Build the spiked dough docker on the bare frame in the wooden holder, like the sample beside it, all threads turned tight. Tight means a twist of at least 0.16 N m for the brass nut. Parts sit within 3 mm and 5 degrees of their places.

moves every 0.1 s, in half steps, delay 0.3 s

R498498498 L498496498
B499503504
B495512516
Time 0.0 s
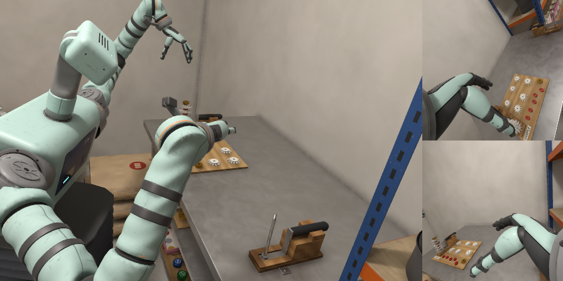C525 R504574417477546585593486533080t513490603i518589604m503590605e466615332 L472562549500600500400500507081t513510603i518411604m503411605e408575571

B489523531
B483532545
B479540556
B477546565
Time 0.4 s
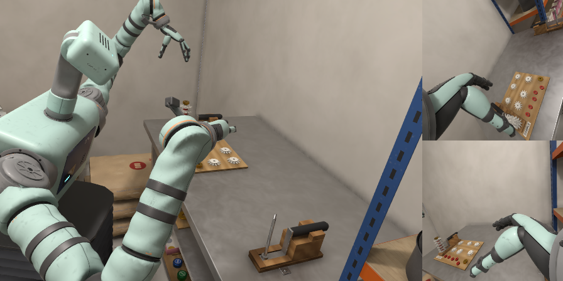C525 R504575426472546585592486538080t513490603i518589604m503590605e469615342 L466561556499600501400499502081t513510603i518411604m503411605e399575577

B475549569
B474549569
B476546565
B479541558
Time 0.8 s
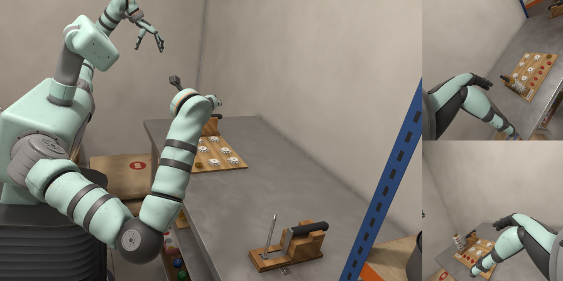C525 R494575472457547577583486555080t513490603i518589604m503590605e477615380 L432562592500600500402500483081t513510603i518411604m503411605e363575598

B482534548
B487525535
B494514520
hold
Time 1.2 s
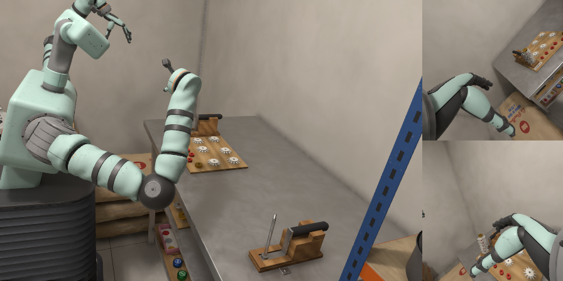C525 R477574510444547568572486568080t513490603i518589604m503590605e477615416 L394562618500600500406500465081t513510603i518411604m503411605e327575610

hold
hold
R492494501
hold
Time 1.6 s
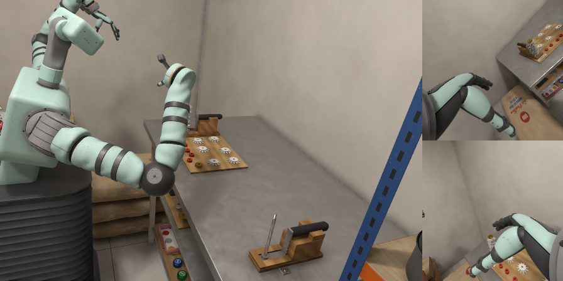C525 R474575516441546566569486571080t513490603i518589604m503590605e477615423 L388562621500600500407500462081t513510603i518411604m503411605e320575612

hold
hold
hold
hold
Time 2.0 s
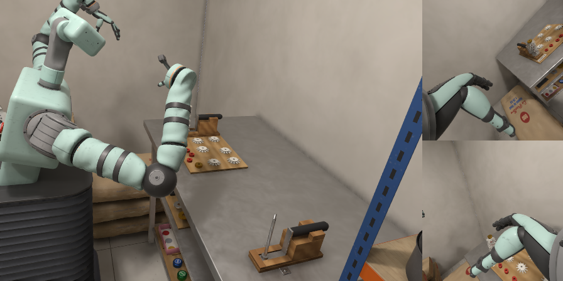C525 R473574517442547566569486571080t513490603i518589604m503590605e477615423 L387562621500600500407500462081t513510603i518411604m503411605e320575612

hold
hold
R496494500502500504500
R492490501505500510500e500502502
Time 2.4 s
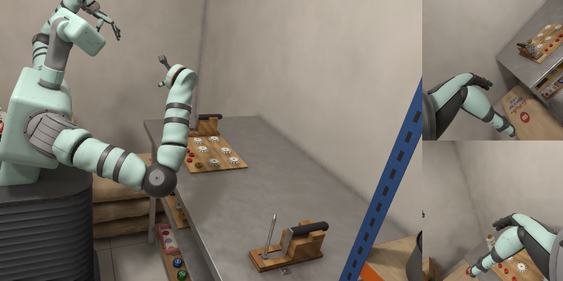C525 R474575516441547566569486571080t513490603i518589604m503590605e477615423 L388562621500600500407500462081t513510603i518411604m503411605e320575612

R488484503507498518500e500500498
R484476505510496527500e500500500
R482468505512496537500e500502502
R478462505515496545500e500504502
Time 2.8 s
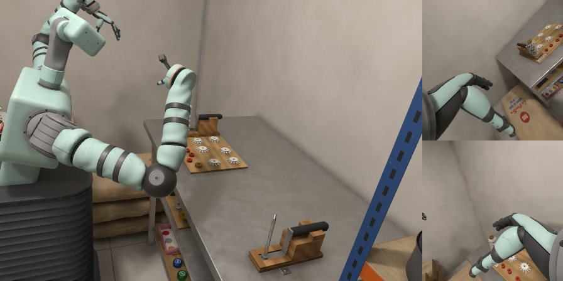C525 R472573517439542567570488571080t513490603i518589604m503590605e477615423 L387562621500600500407500462081t513510603i518411604m503411605e320575612

R478456505518494555500e500506500
R480450503518490565500e498506500
R484444499519486575500e498506502
R490438495519484583500e498506502
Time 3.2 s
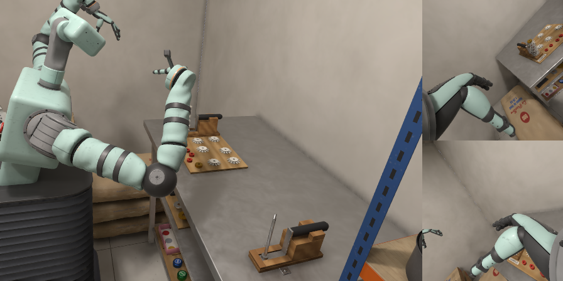C525 R468564519427509567568505573080t513490603i518589604m503590605e477615423 L387562621500600500407500462081t513510603i518411604m503411605e320575612

R499436492518480593500e500508502
R511436489517476603500e500506502
R525440486515470611500e500508502
R537446484516464619500e498508502
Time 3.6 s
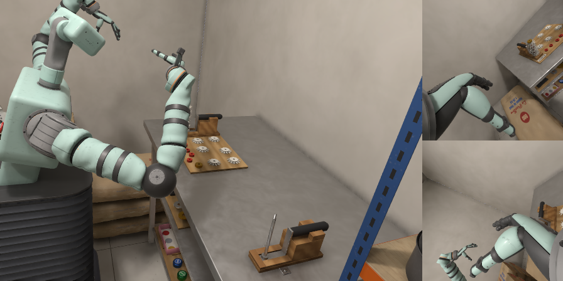C525 R466549518431453556546532583080t513490603i518589604m503590605e477615423 L387562621500600500407500462081t513510603i518411604m503411605e320575612

R553458485516460625500e498508502
R565474486518456629500e498508502
R575492489521452633500
R584510495523450635500
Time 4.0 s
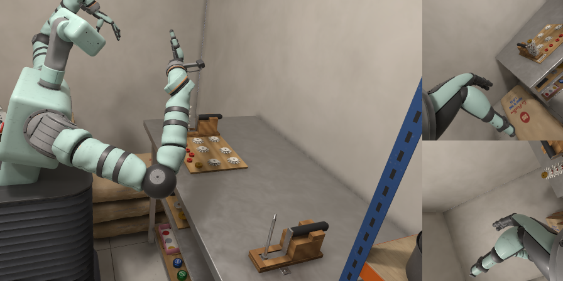C525 R476536515486408536487537592080t513490603i518589604m503590605e476616423 L387562621500600500407500462081t513510603i518411604m503411605e320575612

R586530498527450637500e500506504
R584552503531452638500e500504500
R576568505535458636500e500504500
R567582506539464632500e498504502
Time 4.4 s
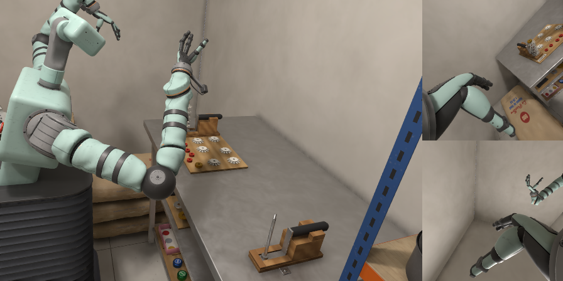C525 R497540514565430531441480578080t513490603i518589604m503590605e476617423 L387562621500600500407500462081t513510603i518411604m503411605e320575612

R554594504542472630500e498504500
R542602503544482623500e500504500
R532606500544492617500e500504502
R522606495541502612500e500502502
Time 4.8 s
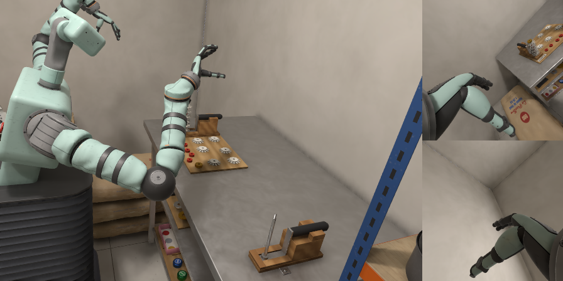C525 R512557516590495543471419551080t513490603i518589604m503590605e476618423 L387562621500600500407500462081t513510603i518411604m503411605e320575612

R511602491539510602500e500500502
R501598486534518592500e500502502
R495592482530524584500e500500502
R491582479527530572500e500500504
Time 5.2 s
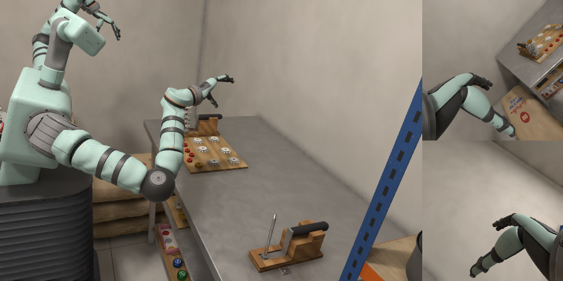C525 R518583517566551555548415521080t513490603i518589604m503590605e476619423 L388562621500600500407500462081t513510603i518411604m503411605e320575612

R488572477520532563500e500502504
R488564475515532553500e500502504
R486554473513530543500e500500502
R486546475510528535500e500500502
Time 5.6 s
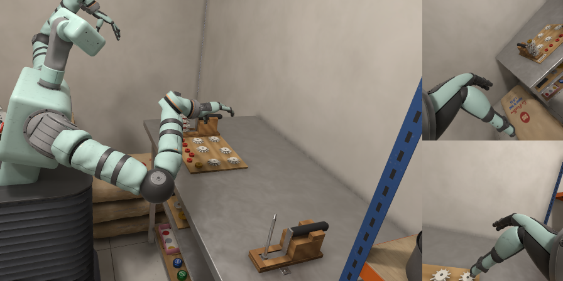C525 R516606513538571559591461488080t513490603i518589604m503590605e476619423 L387562621500600500407500462081t513510603i518411604m503411605e320575612

R488536477508526530500e502500504
R491528479504522524500e502500504
R491522483503518518500
R493514486503514512500
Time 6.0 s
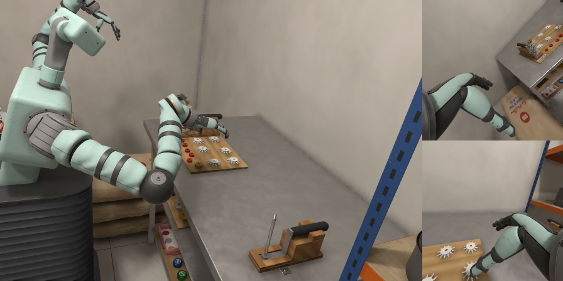C525 R513618508530576558593490466080t513490603i518589604m503590605e476620423 L387562621500600500407500462081t513510603i518411604m503411605e320575612

R493508490501510508500
R496502494
R498500496
hold
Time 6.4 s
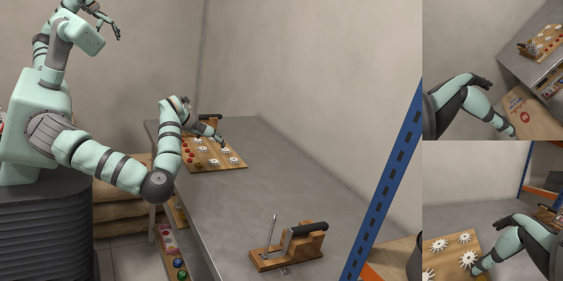C525 R512622505528578556590500456080t513490603i518589604m503590605e476620423 L387562621500600500407500462081t513510603i518411604m503411605e320575612

hold
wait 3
R498494496
hold
R498494498
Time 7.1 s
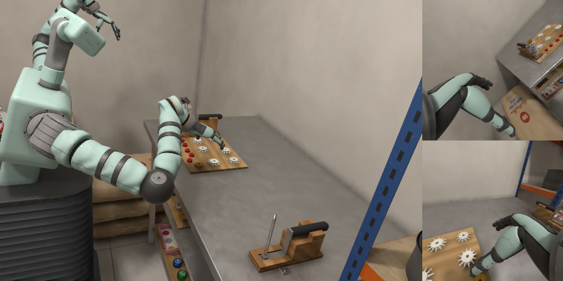C525 R511622505528578556589500455080t513490603i518589604m503590605e476620423 L387562621500600500407500462081t513510603i518411604m503411605e320575612

R498496498
hold
hold
Ri499500500m500494500
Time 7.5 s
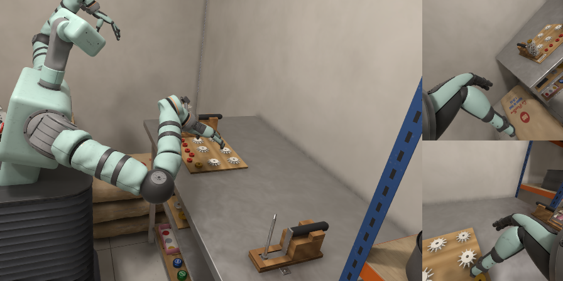C525 R511622505528578556589500455080t513490603i518589604m503590605e476620423 L387562621500600500407500462081t513510603i518411604m503411605e320575612

Ri498500500m500472495
Ri496500500m501453477
Ri496500500m502456463
Rm503475466
hold
Rm500498493
Rm500499495
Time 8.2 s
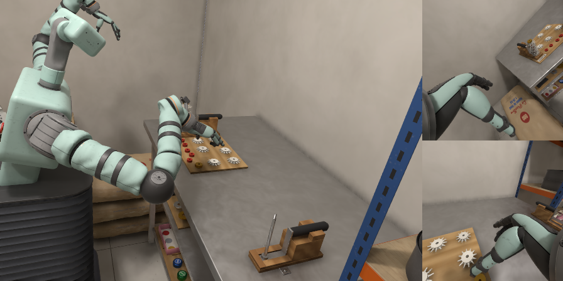C525 R511622504528578556589500455062t513490603i514589604m505540578e476620423 L387562621500600500407500462081t513510603i518411604m503411605e320575612

R500500500t500502501i500497501
R503522508t500508501i500492501
R507546516t500512501i500488501
R511560521500502500500t500512501i500489500
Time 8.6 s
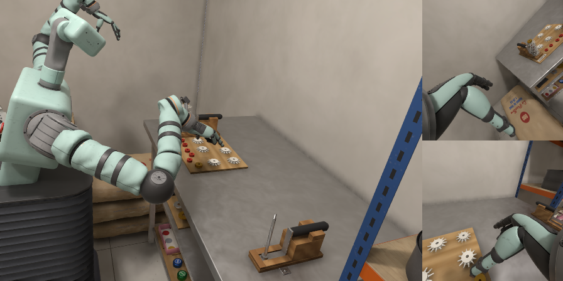C525 R511622505528578556589500455060t513489603i513588604m505537564e476620423 L387562621500600500407500462081t513510603i518411604m503411605e320575612

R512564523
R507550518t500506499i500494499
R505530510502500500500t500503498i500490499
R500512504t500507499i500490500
